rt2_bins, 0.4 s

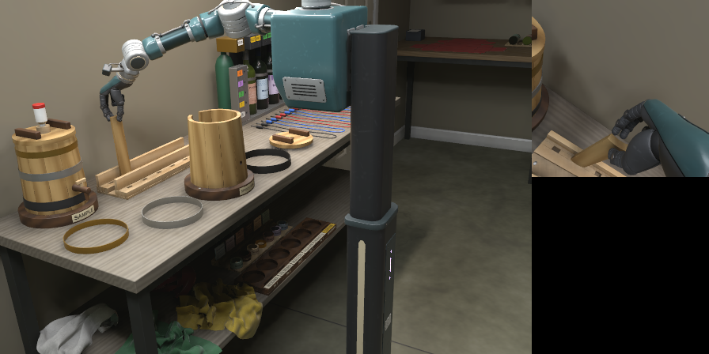R 756 7 221, 1 1 -100, 100 -1 1, 20, tips 15 29 125, 24 63 126, 6 65 125, -10 40 66, -21 39 60. Base. Camera -526 1222 676, 48 -79 -37, -86 -50 -4

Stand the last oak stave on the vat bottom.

0 128 128 116 128 128 126 255 128 134 128 128 119 127 128 121 128 128 128 128 128 128 128 128 128 128
